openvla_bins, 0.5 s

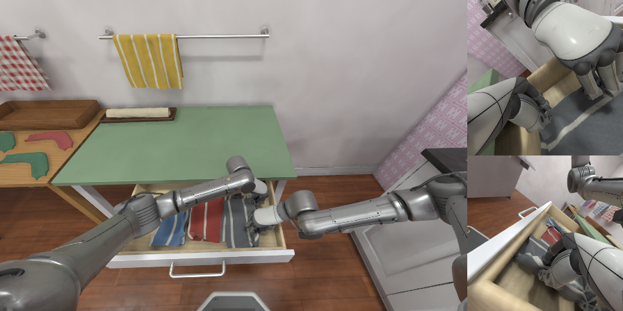R 92 300 698, -15 68 71, -99 -10 -11, 0, tips 18 44 133, 24 60 135, 7 61 135, -11 57 131. L 91 210 786, -16 69 71, -99 -11 -11, 0, tips 18 -46 133, 25 -62 135, 7 -60 135, -11 -55 132. Base. Head 0 46. Camera 1427, 0 -70 -72

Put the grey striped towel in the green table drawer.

128 128 128 128 128 128 70 125 104 134 130 146 132 128 141 130 128 140 128 128 128 128 128 128 128 71 125 154 133 130 109 131 128 113 131 128 115 128 128 128 128 128 128
